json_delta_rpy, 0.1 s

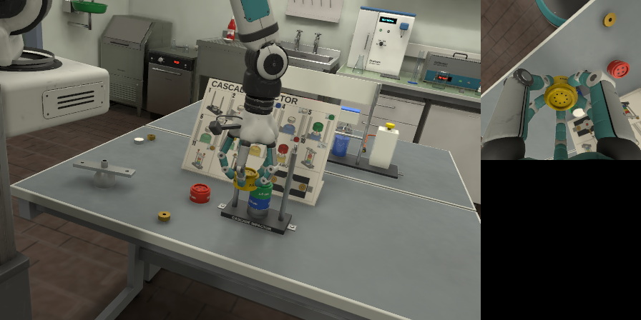R 377 -302 159, 0 1 -100, 99 12 0, 48, tips 0 -32 145, 31 -10 145, 19 26 145, -19 25 145, -30 -10 145. Base. Camera -356 -601 522, 85 37 -38, 45 -88 14

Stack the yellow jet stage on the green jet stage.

{"arm": {"position": {"x": 14.3, "y": -1.9, "z": 1.1}, "grip": 0.21}}
